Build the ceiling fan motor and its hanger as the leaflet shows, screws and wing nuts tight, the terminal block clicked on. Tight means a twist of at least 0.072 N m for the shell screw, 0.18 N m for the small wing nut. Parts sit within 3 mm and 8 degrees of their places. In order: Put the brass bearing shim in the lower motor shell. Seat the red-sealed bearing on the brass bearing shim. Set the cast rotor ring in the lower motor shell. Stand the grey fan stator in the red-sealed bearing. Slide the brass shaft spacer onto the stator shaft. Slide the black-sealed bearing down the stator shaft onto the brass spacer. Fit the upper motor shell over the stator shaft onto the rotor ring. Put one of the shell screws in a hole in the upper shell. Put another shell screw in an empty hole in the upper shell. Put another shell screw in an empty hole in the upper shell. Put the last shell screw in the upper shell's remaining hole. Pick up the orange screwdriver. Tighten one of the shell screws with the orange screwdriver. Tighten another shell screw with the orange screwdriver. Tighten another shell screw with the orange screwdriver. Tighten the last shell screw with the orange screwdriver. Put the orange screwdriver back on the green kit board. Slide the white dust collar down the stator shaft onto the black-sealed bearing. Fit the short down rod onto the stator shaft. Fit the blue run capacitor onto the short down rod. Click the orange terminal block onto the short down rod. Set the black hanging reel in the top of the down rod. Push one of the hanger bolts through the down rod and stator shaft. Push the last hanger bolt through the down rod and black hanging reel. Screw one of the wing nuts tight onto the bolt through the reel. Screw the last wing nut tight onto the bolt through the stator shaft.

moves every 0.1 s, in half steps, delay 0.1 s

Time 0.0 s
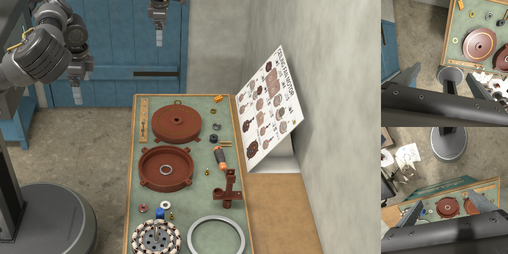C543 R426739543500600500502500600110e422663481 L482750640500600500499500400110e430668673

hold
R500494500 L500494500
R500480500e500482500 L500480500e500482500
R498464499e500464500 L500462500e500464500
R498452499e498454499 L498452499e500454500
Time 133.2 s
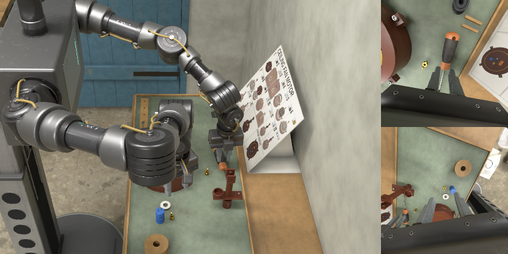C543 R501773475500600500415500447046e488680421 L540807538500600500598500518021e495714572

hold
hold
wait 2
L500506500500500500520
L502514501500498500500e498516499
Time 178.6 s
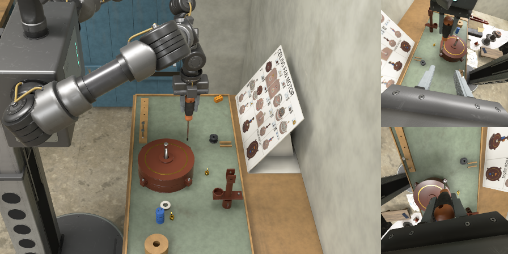C543 R509765554499600500599501512032e491666500 L503753598503571429400500495046e452717682

hold
hold
hold
hold
R500514500
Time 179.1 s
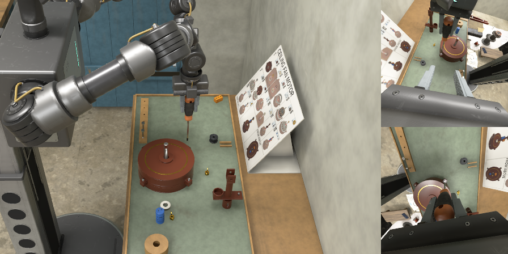C543 R509765554499600500599501512032e491666500 L503753598503571429400500495046e452717682

R502530501
R502532501501498498500
R500524500
R500518500500500500500
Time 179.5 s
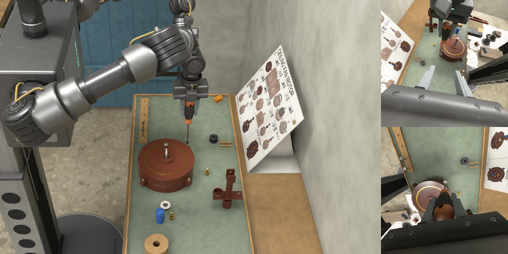C543 R509771554500600500599500513032e493670501 L503753598503571429400500495046e452717682

R498514499500506500500
R498508499500538500500
R500504500500574500500
R502504501500602500500
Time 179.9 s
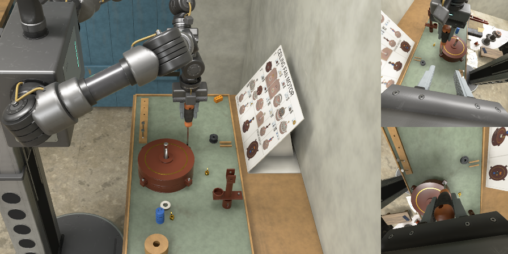C543 R509773554500600499600500494032e494673501 L503752598503571430400500495046e452717682

R503504499502616501500
R501504498502622501500
R500506500502622501500e513528487
R500504500500622500500
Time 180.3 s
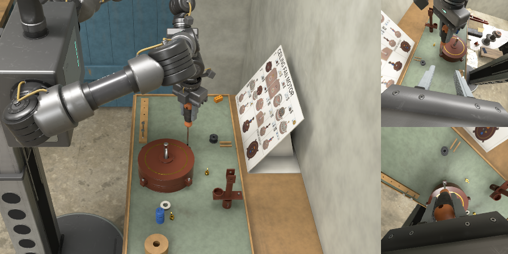C543 R509773554500600500563500422032e497679498 L503753598503571429400500495046e452717682

R500504500500622500500
R500504500502622501500e506518494
R500504500502622501500e504508495
R500504500502622501500e502502494
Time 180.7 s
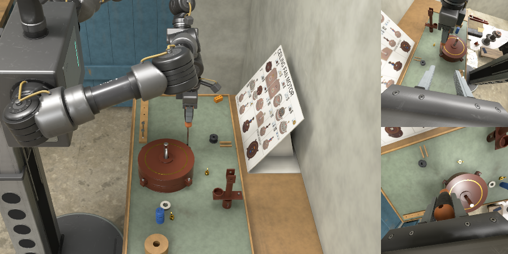C543 R510773554500600500479500402032e498683497 L503753598503571430400500495046e452717682

R499504502502624501500e501500498
R499504502502622501500e503508499
R499504502502622501500e501500496
R499504502502622501500e502502494
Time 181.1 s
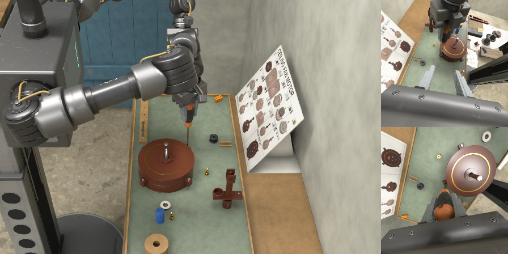C543 R509773554501600499411500455032e498683498 L503752598503571430400500495046e452717682

R499504502502620501500e501502496
R499504502502608501500
R499502502502594501500e501500496
R500496500502558501500
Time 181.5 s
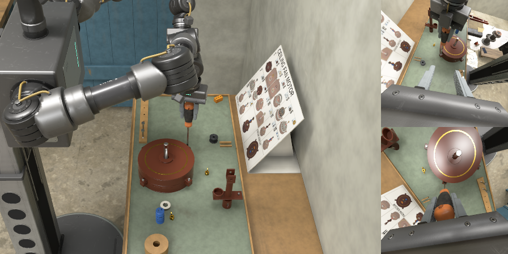C543 R509773554501600499406501535032e498683498 L503753598503571430400500495046e452717682

R499490502503514499500
R499490502503466499500e496482501
R500494500502426501500e493474502
R501496498500398500500
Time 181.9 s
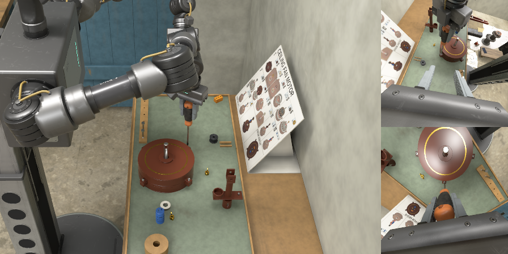C543 R509772554501600500406501534032e497679498 L503753598503571429400500495046e452717682

R501498498500386500500
R500500500500380500500
R500500500500382500500
R500498500501380498500
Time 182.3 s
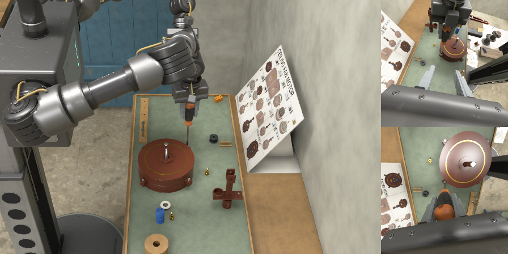C543 R509772554500600501412500452032e495674499 L503753598503571429400500495046e452717682

R500498500501378498500
R498498499500380500500
R498498499500378500500e494490506
R500500500500378500500e499500502
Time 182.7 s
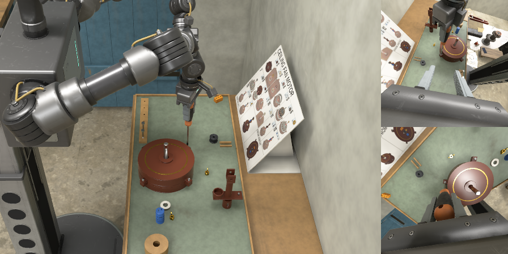C543 R509771554500600500482500402032e493670501 L503753598503571429400500495046e452717682

R500500500500380500500e500502500
R501500498500380500500e500502500
R500498500500378500500e500500500
R500498500500378500500e502504501
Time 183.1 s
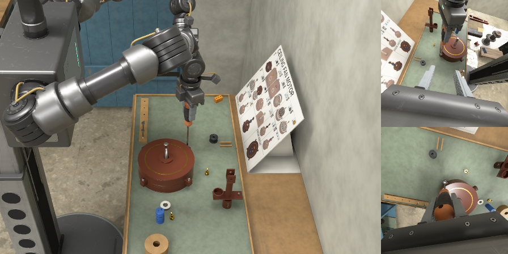C543 R509772554500600500565500424032e493670502 L503753598503571430400500495046e452717682

R498500499500378500500
R499500497500378500500e500500500
R501498498500378500500e501500498
R500500500499380502500e500500500
